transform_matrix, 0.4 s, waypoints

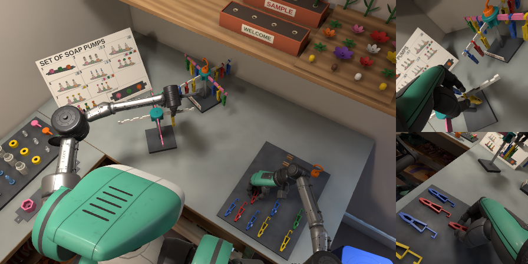R 456 -261 24, -25 5 -97, 16 99 1, 2, tips 15 34 124, 16 58 125, 6 44 64, -10 42 57, -21 41 51. L 622 135 180, -3 2 -100, -82 -58 1, 9, tips 15 -30 124, 16 -62 126, 7 -45 63, -10 -42 56, -22 -41 51. Base. Camera -103 -246 1181, 54 20 -82, 35 -94 0
right matrix: -0.954 0.161 -0.254 0.456 0.154 0.987 0.047 -0.261 0.258 0.006 -0.966 0.024; gripper: 0.002; thumb: 0.015 0.034 0.124; index: 0.016 0.058 0.125; middle: 0.006 0.044 0.064; ring: -0.010 0.042 0.057; little: -0.021 0.041 0.051
left matrix: 0.575 -0.818 -0.033 0.622 -0.818 -0.575 0.024 0.135 -0.039 0.013 -0.999 0.180; gripper: 0.009; thumb: 0.015 -0.030 0.124; index: 0.016 -0.062 0.126; middle: 0.007 -0.045 0.063; ring: -0.010 -0.042 0.056; little: -0.022 -0.041 0.051
base: 0.000 0.000 0.000

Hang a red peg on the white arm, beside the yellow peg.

right gripper: 0.000; thumb: 0.017 0.045 0.120; index: 0.018 0.047 0.122; middle: 0.006 0.044 0.063; ring: -0.010 0.042 0.056
left matrix: 0.575 -0.818 -0.033 0.622 -0.818 -0.575 0.024 0.135 -0.039 0.013 -0.999 0.182; index: 0.015 -0.065 0.126; middle: 0.006 -0.043 0.072; ring: -0.010 -0.041 0.065; little: -0.021 -0.039 0.058
